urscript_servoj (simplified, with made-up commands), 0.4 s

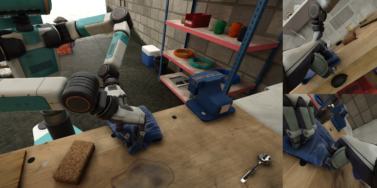R joints 101 27 -90 63 100 -50 -31, 736 -70 188, 21 -5 -98, 49 87 6, 8, tips 15 31 122, 22 56 121, 4 53 126, -13 48 119, -28 49 106. L joints 117 29 -131 109 159 36 -48, 620 -37 169, 48 -40 -78, -60 49 -63, 37, tips 15 -22 122, 21 -73 123, 4 -74 123, -12 -74 120, -27 -75 108. Torso joints 276. Camera 915 -317 566, -44 69 -58, 84 55 2
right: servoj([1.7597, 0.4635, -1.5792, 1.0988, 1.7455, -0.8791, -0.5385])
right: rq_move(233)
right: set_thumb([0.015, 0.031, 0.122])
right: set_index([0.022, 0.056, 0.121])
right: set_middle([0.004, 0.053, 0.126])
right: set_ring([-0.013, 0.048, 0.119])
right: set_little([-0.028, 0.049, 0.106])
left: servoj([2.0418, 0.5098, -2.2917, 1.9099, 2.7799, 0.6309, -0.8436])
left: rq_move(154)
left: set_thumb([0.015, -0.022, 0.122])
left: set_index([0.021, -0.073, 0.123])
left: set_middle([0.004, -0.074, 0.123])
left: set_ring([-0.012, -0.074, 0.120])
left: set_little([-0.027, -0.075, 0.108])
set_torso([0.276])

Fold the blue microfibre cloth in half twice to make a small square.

right: servoj([1.7593, 0.4664, -1.5797, 1.1022, 1.7445, -0.8782, -0.5359])
right: rq_move(255)
right: set_thumb([0.021, 0.072, 0.100])
right: set_index([0.019, 0.033, 0.110])
right: set_middle([0.006, 0.035, 0.116])
right: set_little([-0.028, 0.050, 0.106])
left: servoj([1.8982, 0.5509, -2.2290, 1.9259, 2.5866, 0.8004, -0.8188])
left: rq_move(156)
left: set_thumb([0.015, -0.021, 0.122])
left: set_index([0.021, -0.074, 0.123])
left: set_middle([0.004, -0.074, 0.122])
left: set_ring([-0.012, -0.073, 0.120])
left: set_little([-0.027, -0.076, 0.107])
